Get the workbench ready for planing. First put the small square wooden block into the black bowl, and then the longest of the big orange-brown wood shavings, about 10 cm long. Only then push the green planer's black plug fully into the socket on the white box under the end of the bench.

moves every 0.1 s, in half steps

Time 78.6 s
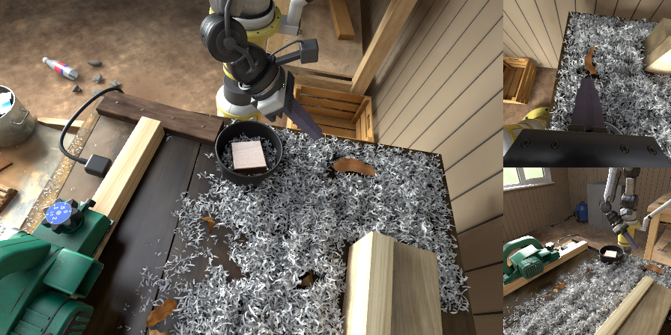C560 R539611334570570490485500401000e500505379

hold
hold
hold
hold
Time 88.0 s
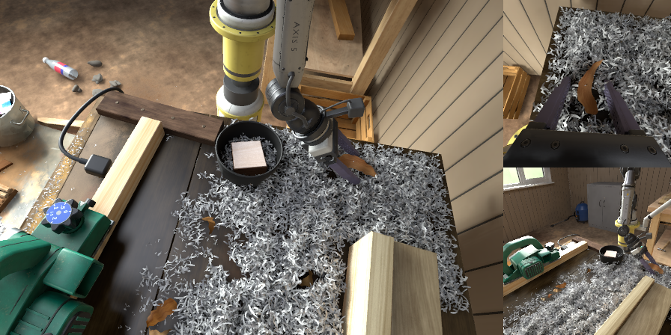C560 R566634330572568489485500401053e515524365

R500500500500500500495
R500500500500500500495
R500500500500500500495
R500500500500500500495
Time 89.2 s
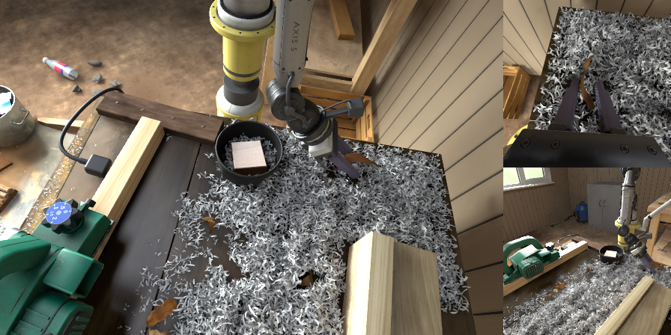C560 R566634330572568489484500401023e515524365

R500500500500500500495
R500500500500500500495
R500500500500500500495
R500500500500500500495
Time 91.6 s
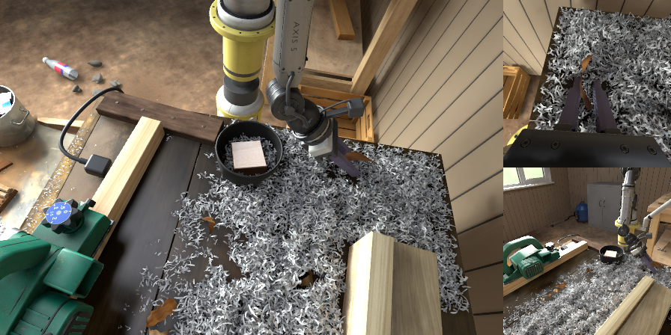C560 R566634330572568489484500401018e515524365

hold
hold
hold
hold
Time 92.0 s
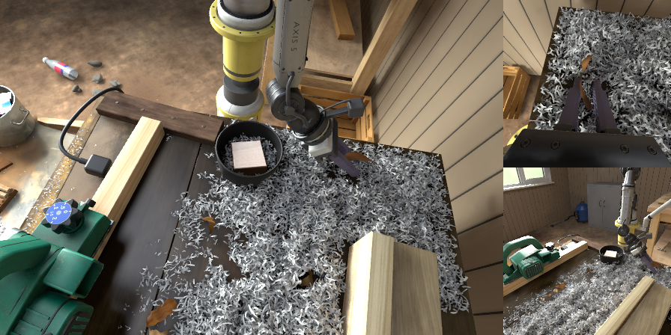C560 R566634330572568489484500401018e515524365

hold
hold
hold
hold
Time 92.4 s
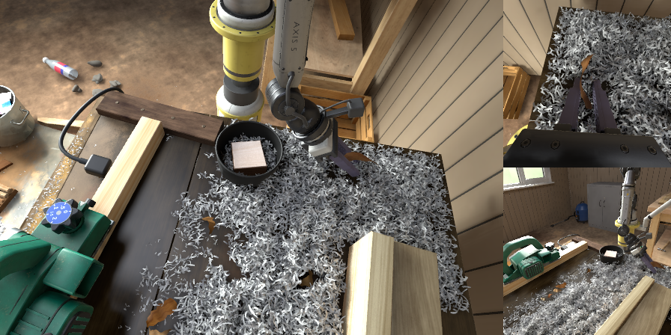C560 R566634330572568489484500401018e515524365

hold
hold
hold
hold
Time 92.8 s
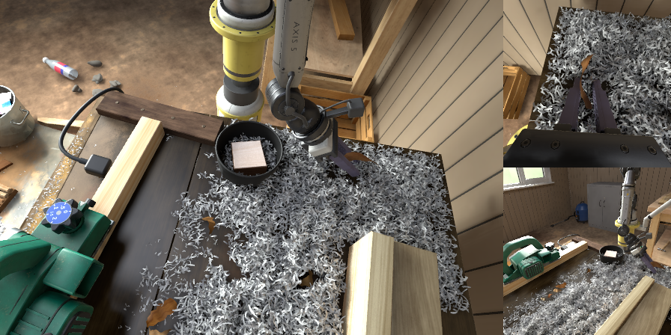C560 R566634330572568489484500401018e515524365

hold
hold
hold
hold
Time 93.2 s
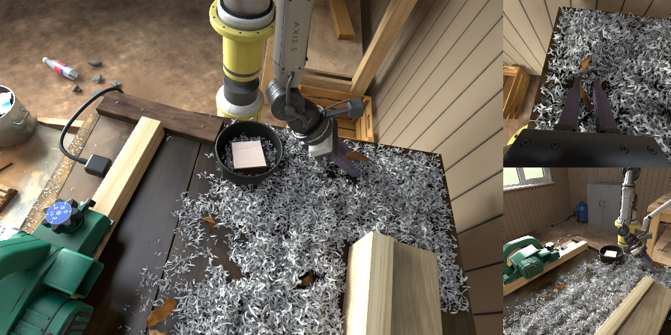C560 R566634330572568489484500401018e515524365

hold
hold
hold
R500496500
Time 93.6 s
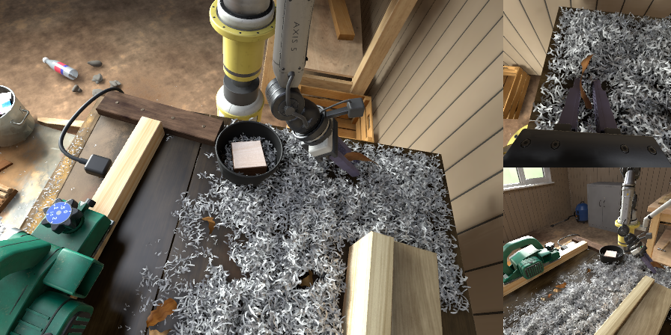C560 R566634330572568489484500401018e515524365

R500474500500498500500
R500448500
R497426501500496500500
R491416503500494500500
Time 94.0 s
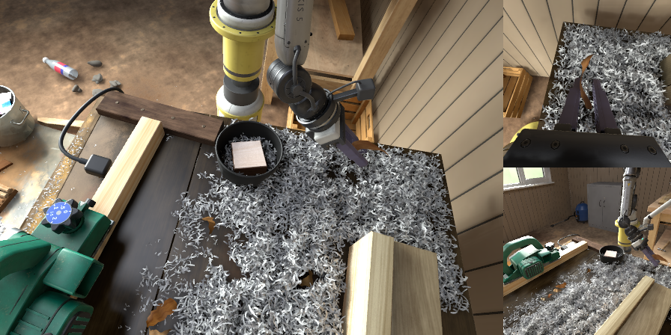C560 R565621330573568490487500401018e514516370

R467424507
R440442510500496500500
R421470514
R411494515
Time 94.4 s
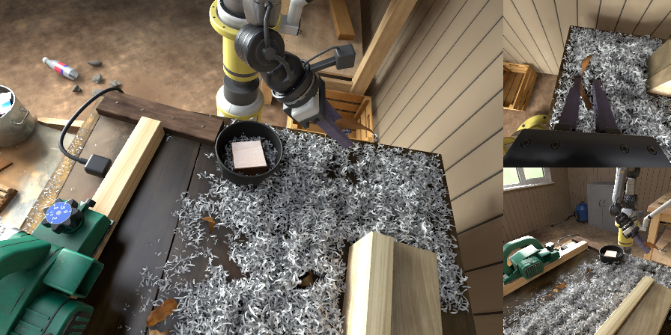C560 R553610332573568491489499401018e506507377

R406502514
R406502514
R406502514
R405504516
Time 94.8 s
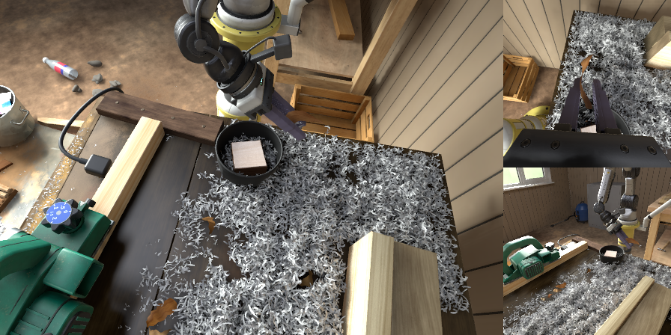C560 R529611336573568491489499401018e495506379

R408504515
R415502513
R430502511
R450502507
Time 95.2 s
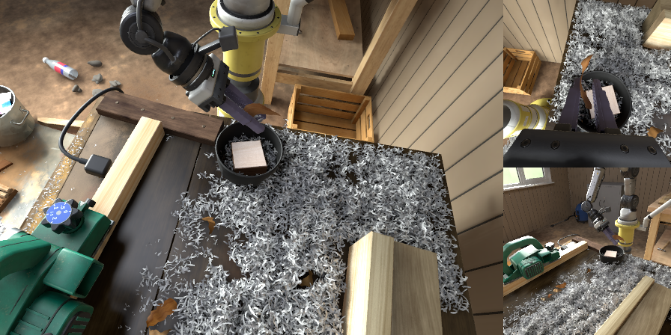C560 R512611339573568491489500401018e484507380

R473502504
hold
hold
hold
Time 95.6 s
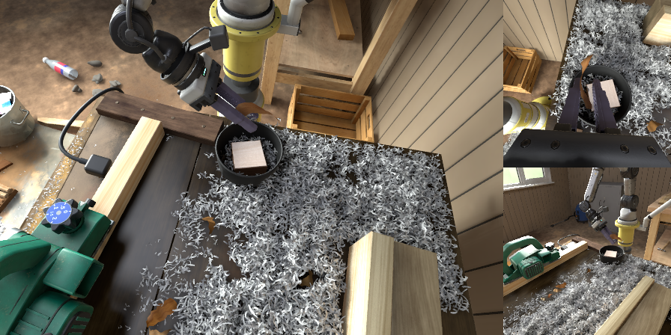C560 R510611339573568492489500401018e482508380

hold
hold
hold
hold
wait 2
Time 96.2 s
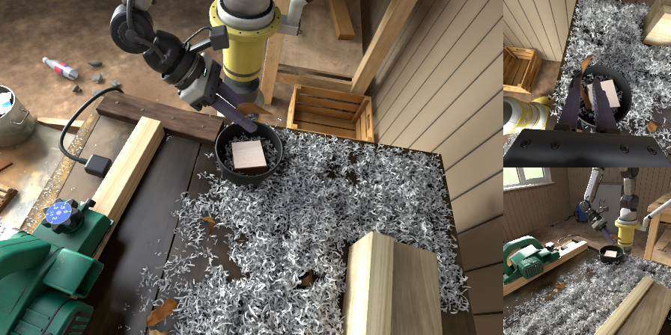C560 R510611339573568492489500401018e483508380

hold
hold
hold
hold
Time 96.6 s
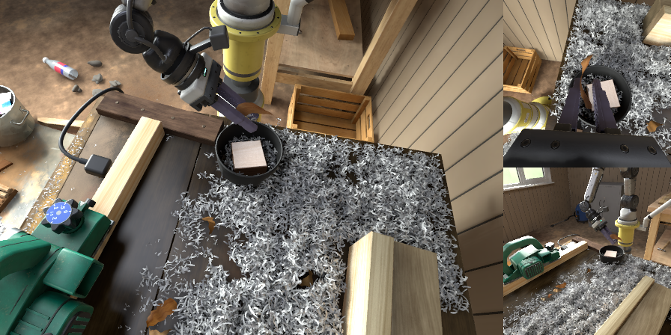C560 R510611339573568492489500401018e483508380

hold
hold
hold
hold
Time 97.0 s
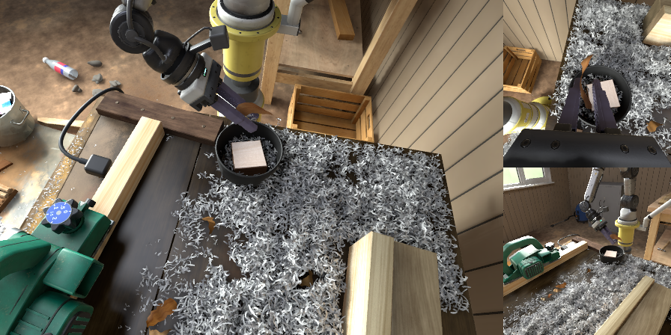C560 R510611339573568492489500401018e483508380

hold
hold
hold
hold
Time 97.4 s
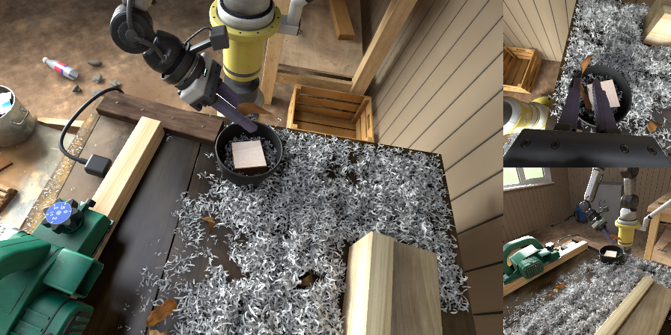C560 R510611339573568492489500401018e483508380

hold
hold
hold
hold
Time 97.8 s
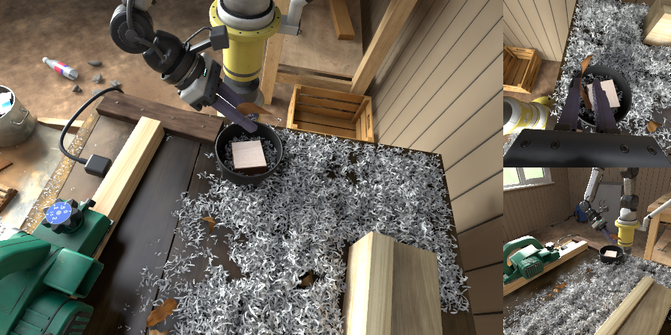C560 R510611339573568492489500401018e483508380

hold
hold
hold
hold
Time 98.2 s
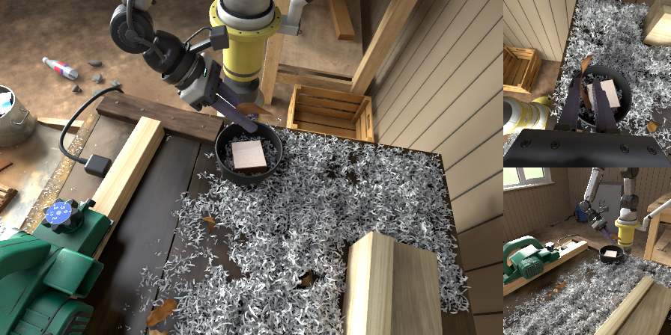C560 R510611339573568492489500401018e483508380

hold
hold
hold
hold
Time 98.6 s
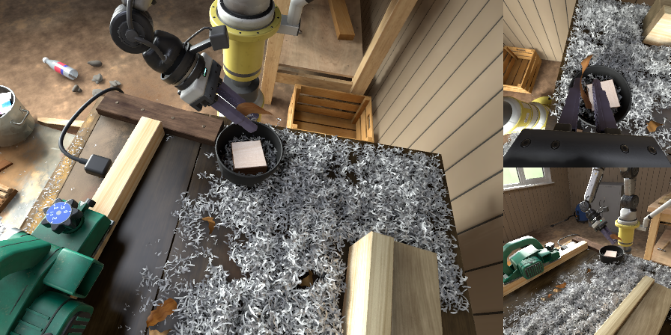C560 R510611339573568492489500401018e483508380

hold
hold
hold
hold
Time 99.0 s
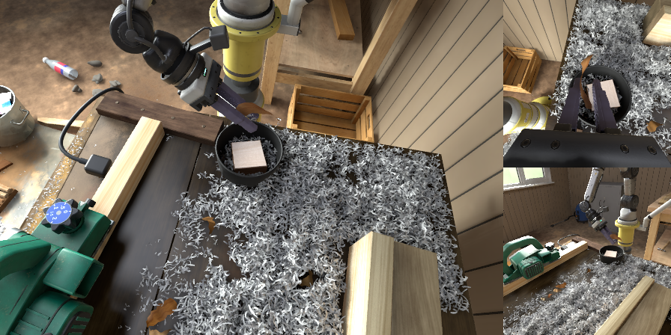C560 R510611339573568492489500401018e483508380

hold
hold
hold
hold
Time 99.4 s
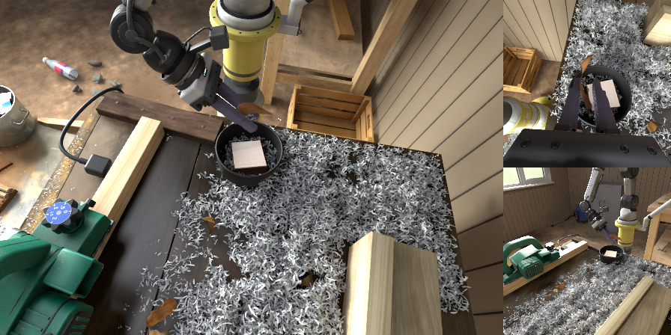C560 R510611339573568492489500401018e483508380

hold
hold
hold
hold
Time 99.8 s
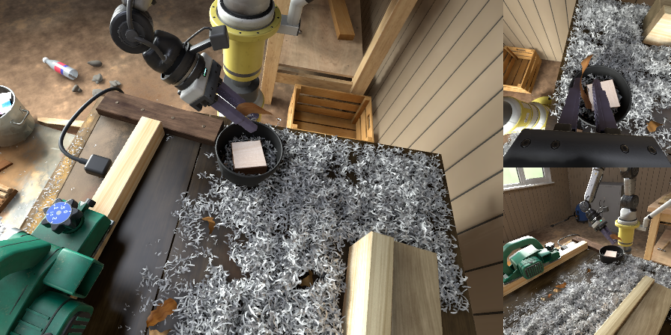C560 R510611339573568492489500401018e483508380

hold
hold
hold
hold
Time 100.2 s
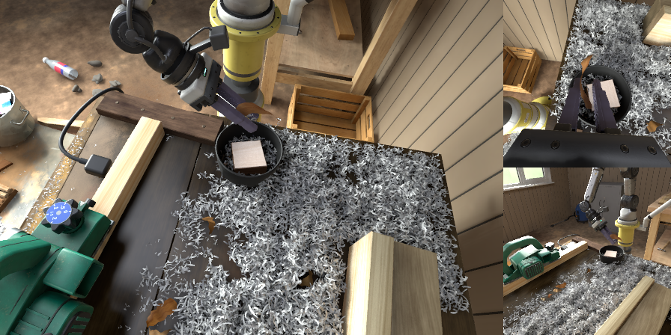C560 R510611339573568492489500401018e483508380

hold
R497518498
R495534497
R496536499
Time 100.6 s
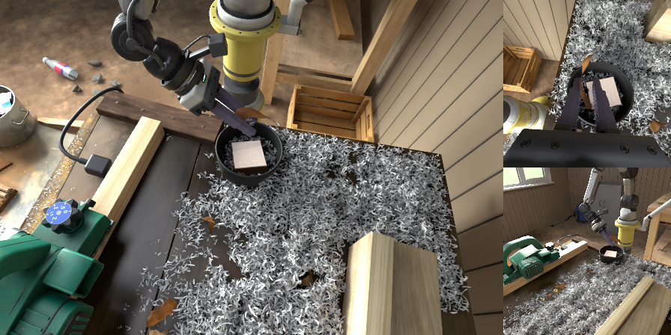C560 R509615339573568492489500401018e481510378

R498534499
R498530499
R500526500
R500514500
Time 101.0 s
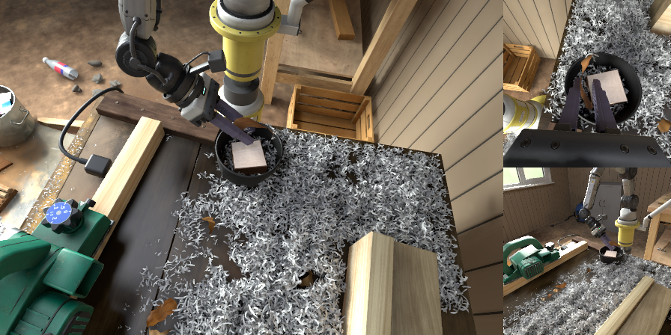C560 R509622339573568492489500401018e479515374

R500504500502500501519
hold
R500500500500500500500
hold
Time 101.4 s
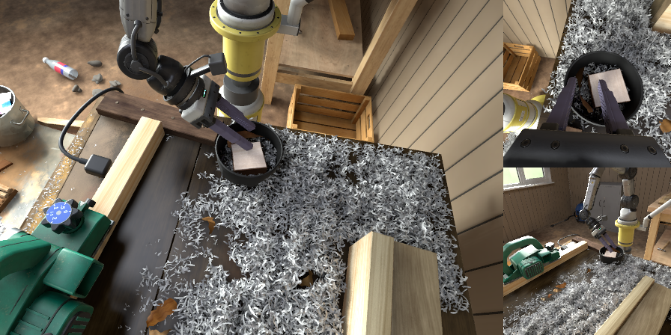C560 R509622339573568492489500401037e479515374

hold
hold
hold
hold
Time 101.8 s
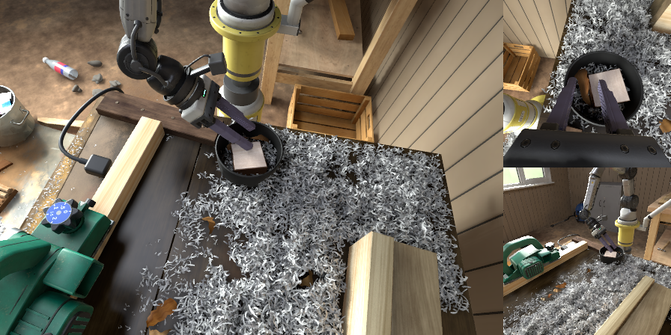C560 R509622339573568492489500401037e479515374

hold
hold
hold
hold
